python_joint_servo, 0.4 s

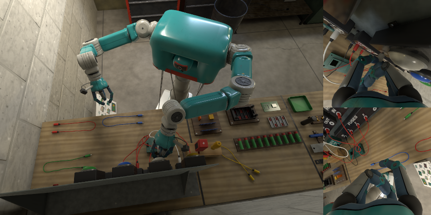R joints 53 62 -17 106 -95 88 1, 517 -279 1107, 43 42 -80, -57 -56 -60, 0, tips 0 22 80, 15 0 123, 0 -7 98, -15 0 123. L joints 110 30 -84 60 -101 72 81, 671 76 1162, 63 2 -77, 70 41 59, 0, tips 0 -22 80, 4 0 119, 0 8 99, -16 0 125. Torso joints 443. Base. Camera 765 112 1860, -39 -15 -91, -37 93 1
right.servo_j([0.925, 1.084, -0.299, 1.849, -1.664, 1.534, 0.024])
right.gripper.move(0.000)
right.move_thumb(0.000, 0.022, 0.080)
right.move_index(0.015, 0.000, 0.123)
right.move_middle(0.000, -0.007, 0.098)
right.move_ring(-0.015, 0.000, 0.123)
left.servo_j([1.921, 0.524, -1.468, 1.045, -1.757, 1.252, 1.418])
left.gripper.move(0.000)
left.move_thumb(0.000, -0.022, 0.080)
left.move_index(0.004, 0.000, 0.119)
left.move_middle(0.000, 0.008, 0.099)
left.move_ring(-0.016, 0.000, 0.125)
torso.move(0.443)
base.move(0.000, 0.000, 0.000)

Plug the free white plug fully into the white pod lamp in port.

right.move_thumb(0.000, 0.024, 0.085)
right.move_middle(0.000, -0.017, 0.087)
left.servo_j([1.921, 0.523, -1.470, 1.041, -1.759, 1.252, 1.416])
left.move_thumb(0.000, -0.023, 0.085)
left.move_index(0.021, 0.000, 0.121)
left.move_middle(0.000, 0.017, 0.087)
left.move_ring(-0.020, 0.000, 0.122)
